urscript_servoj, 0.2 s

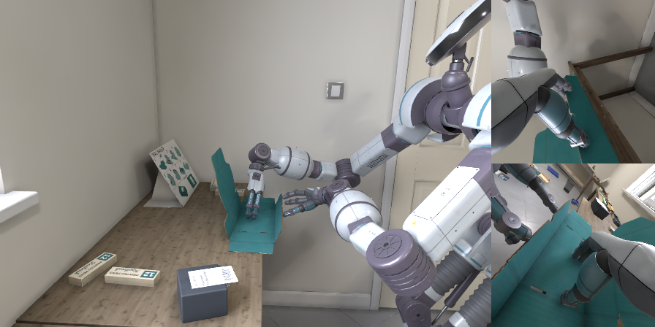R joints 52 38 -13 92 75 -86 -66, 712 -315 803, 14 -1 -99, 17 99 2, 90, tips 21 3 153, 30 113 155, 6 113 154. L joints 75 20 -89 116 -12 -48 -8, 580 -252 842, 90 -18 -40, 19 98 -2, 118, tips 24 9 152, 30 -130 154, 3 -129 154. Torso joints 440. Base. Camera 794 1027 1333, -3 -97 -24, -100 3 1
servoj([0.9041, 0.6711, -0.2355, 1.6114, 1.3062, -1.4928, -1.1601]) # right
rq_move(61) # right
set_thumb([0.021, 0.003, 0.153]) # right
set_index([0.030, 0.113, 0.155]) # right
set_middle([0.006, 0.113, 0.154]) # right
servoj([1.3175, 0.3511, -1.5543, 2.0239, -0.2040, -0.8391, -0.1371]) # left
rq_move(2) # left
set_thumb([0.024, 0.009, 0.152]) # left
set_index([0.030, -0.130, 0.154]) # left
set_middle([0.003, -0.129, 0.154]) # left
set_torso([0.440])
set_base([0.000, 0.000, 0.0000])

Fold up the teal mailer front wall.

servoj([0.8888, 0.6596, -0.2266, 1.5798, 1.3229, -1.4738, -1.1951]) # right
rq_move(93) # right
set_thumb([0.027, 0.009, 0.154]) # right
set_index([0.030, 0.108, 0.156]) # right
set_middle([0.006, 0.114, 0.154]) # right
servoj([1.2613, 0.3629, -1.5554, 2.0463, -0.2623, -0.8697, -0.1280]) # left
rq_move(0) # left
set_thumb([0.022, 0.010, 0.152]) # left
set_middle([0.007, -0.131, 0.155]) # left
set_torso([0.439])
set_base([0.000, 0.000, 0.0001])
